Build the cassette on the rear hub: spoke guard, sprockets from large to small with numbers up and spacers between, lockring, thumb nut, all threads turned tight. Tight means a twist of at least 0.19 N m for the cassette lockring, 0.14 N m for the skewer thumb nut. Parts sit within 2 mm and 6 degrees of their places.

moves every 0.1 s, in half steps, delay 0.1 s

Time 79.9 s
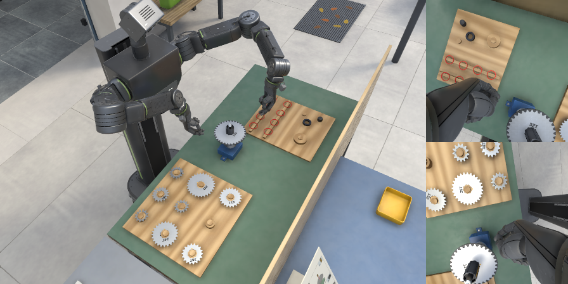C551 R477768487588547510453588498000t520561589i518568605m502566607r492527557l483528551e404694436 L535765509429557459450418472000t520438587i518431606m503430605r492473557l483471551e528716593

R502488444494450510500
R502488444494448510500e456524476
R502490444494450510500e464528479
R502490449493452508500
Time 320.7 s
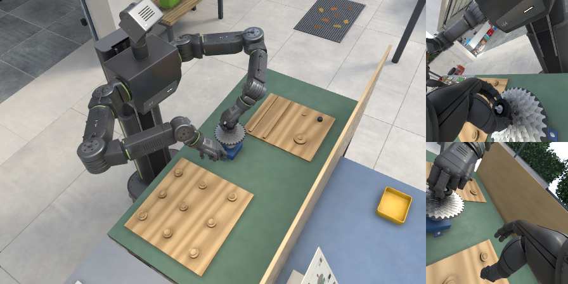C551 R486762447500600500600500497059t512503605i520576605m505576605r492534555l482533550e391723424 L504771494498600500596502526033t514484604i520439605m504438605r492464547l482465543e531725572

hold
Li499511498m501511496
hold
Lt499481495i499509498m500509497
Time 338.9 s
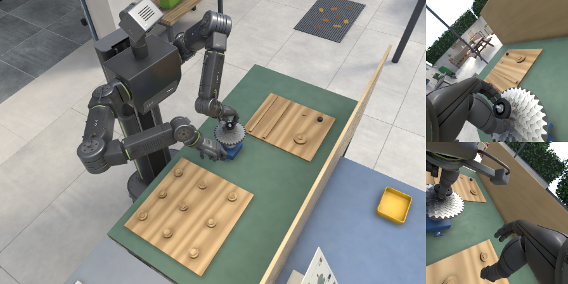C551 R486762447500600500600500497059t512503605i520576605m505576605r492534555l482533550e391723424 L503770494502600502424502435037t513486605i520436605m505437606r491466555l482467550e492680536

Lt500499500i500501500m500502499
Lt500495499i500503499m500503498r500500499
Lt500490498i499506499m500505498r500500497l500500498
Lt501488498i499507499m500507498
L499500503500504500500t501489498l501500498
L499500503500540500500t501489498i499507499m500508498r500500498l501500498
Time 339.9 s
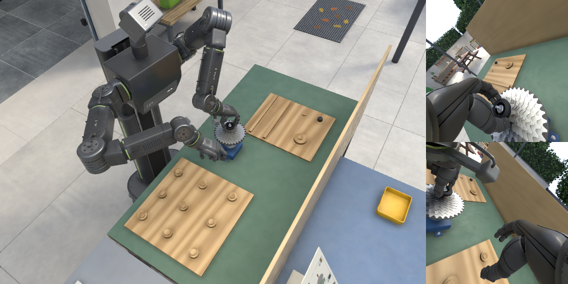C551 R485761447500600500600500497059t512503605i520576605m505576605r492534555l482533550e391723424 L504770494502600501403502474034t513484604i519437605m505438605r492466551l482467546e496677544

L496500502499646503500e617548626
L496498502499648503500e635588646
L495498503498648501500t500488498r500499499l500499499e635618659
L496498502497646499500e613632657
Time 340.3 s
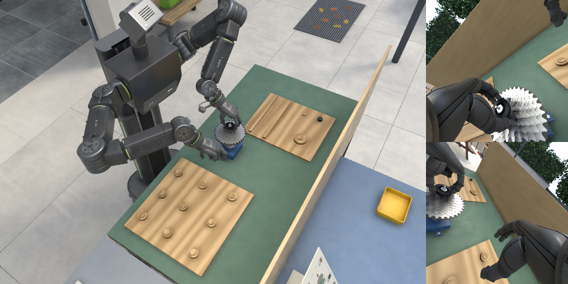C551 R486762447500600500600500497059t512503605i520576605m505576605r492534555l482533550e391723424 L503771494500600501420500560034t512484604i520437605m505438605r492466549l482467544e515687566

L497498504497646499500e581626643
L497500504497640499500
L499500503496634502500r500499499l500499499
L499498503496628502500e520562546
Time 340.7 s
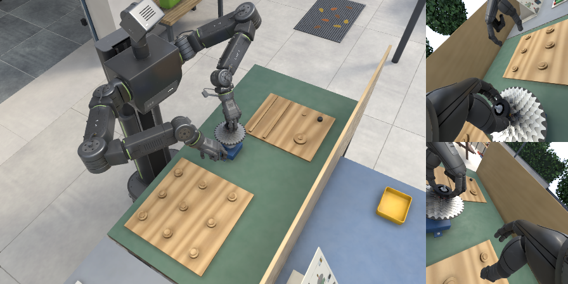C551 R486762447500600500600500497059t512503605i520576605m505576605r492534555l482533550e391723424 L503771495501600501476499597034t512483604i520437605m505437605r492466548l482466543e525703584

L500498500495626503500
L500498500496628505500
L498498501496634505500
L498498501498640505500e521570434
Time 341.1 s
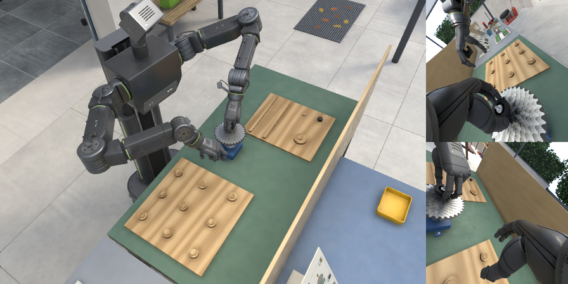C551 R486761447500600500600500497059t512503605i520576605m505576605r492534555l482533550e391723424 L504771495502600500544499590034t513483604i520437605m505437605r492465547l482465543e529714585

L496498502499646507500
L496498500499636507500e506538397
L494498501499596507500
L495498503500554504500
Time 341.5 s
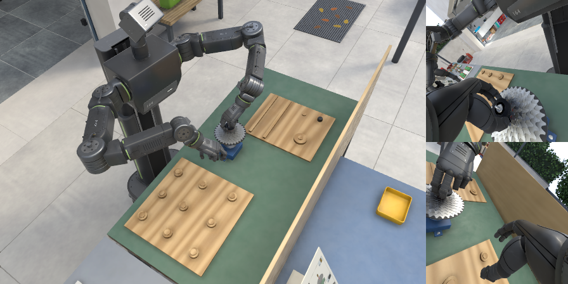C551 R486762447500600500600500497059t512503605i520576605m505576605r492534555l482533550e391723424 L504771494500600500593500536034t513483604i520437605m505438605r492465547l482465543e530721573

hold
hold
hold
hold
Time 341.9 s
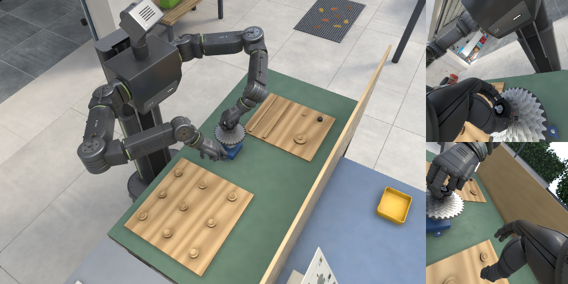C551 R486762447500600500600500497059t512503605i520576605m505576605r492534555l482533550e391723424 L504771494499600500598501521034t513484604i520438605m505438605r492465547l482465543e530721570

Lt501492499i499504499m500504499r500499500
Lt500498500i500501500m500501500r500499500
Lt500501500i500499500m500499500r500501500
Lt500501500i500498500m500498500r500501500
L498498501t500501500i500498500m500498500
Lt500502500i500497500m500497500
Lt500506500i500494500m500494500r500500502l500500501
Lt500504500r500502503l500502504
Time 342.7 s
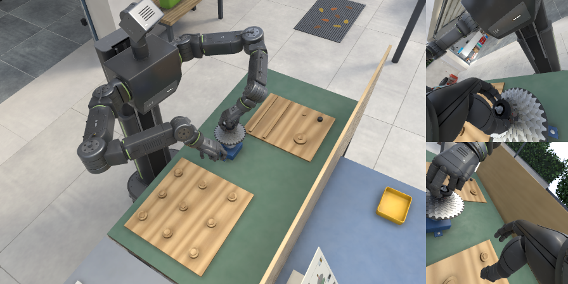C551 R486762447500600500600500497059t512503605i520576605m505576605r492534555l482533550e391723424 L503771495498600500598502521041t512488605i520435605m505435605r492465547l482465543e530721570

Lm501497500r500501505l500501503
Ll501501505
L498498501500486500500r500500502
L499500503500446500500r500500502l500501503
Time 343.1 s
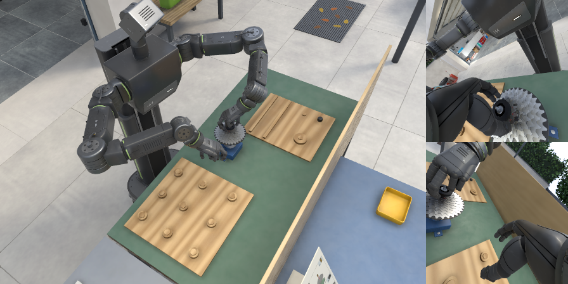C551 R486762447500600500600500497059t512503605i520576605m505576605r492534555l482533550e391723424 L503771494498600500597502523048t512491605i520430605m505431605r492466553l482467548e530721570

L499500503500404500500e498478573
L498500505499372498500r500500502l500500501
L497496504497360499500
L496496502496362500500e479432566
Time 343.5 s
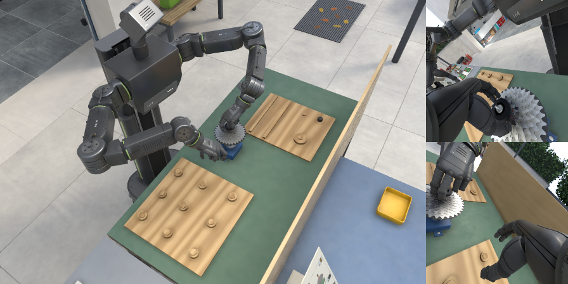C551 R486762447500600500600500497059t512503605i520576605m505576605r492534555l482533550e391723424 L504771495501600501575499566048t512491605i520430605m506431605r492466555l482467550e529716582

L494496501495368503500
L492496502495372503500e483456516
L492496502496374502500e495478498
L496494500495368498500
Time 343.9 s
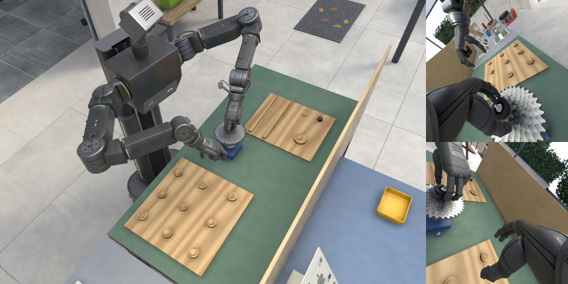C551 R486761447500600500600500497059t512503605i520576605m505576605r492534555l482533550e391723424 L503771495500600501512499599049t512491605i520430605m506430605r492466555l482467550e527708587

L499494498494360497500
L500496496494354497500m499501500e486456394
L500496496495352496500m499502500e459418363
L498496496497350495500e422384345
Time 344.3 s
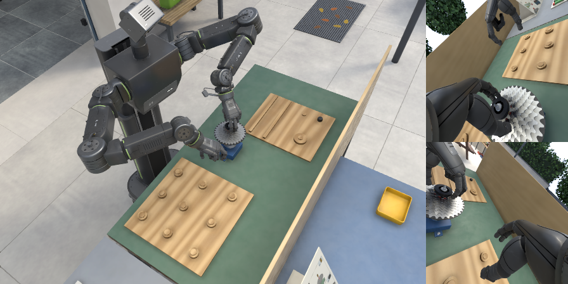C551 R486761447500600500600500497059t512503605i520576605m505576605r492534555l482533550e391723424 L503771495499600500441499581049t512491605i520430605m505430605r492466555l482467550e525702574

L499496498499350494500e384368338
L499496503501350493500e355374344
L502494504501348493500e349402358
L503494505502348495500e368440376
